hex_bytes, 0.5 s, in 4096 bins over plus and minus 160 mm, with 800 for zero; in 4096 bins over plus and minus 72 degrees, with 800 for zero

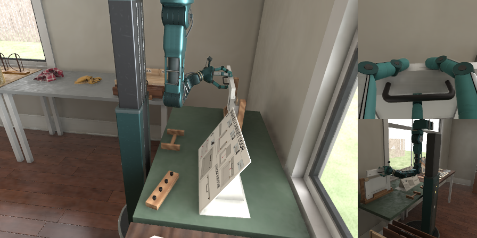R 293 390 1258, 99 1 -17, -15 53 -83, 53, tips 0 -24 149, 21 12 150, -48 28 154. Base. Camera 712, 1 47 88, 100 -2 0

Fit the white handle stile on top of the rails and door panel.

7AC7D19498247F47D7BE6800800800800800800800800800800800800
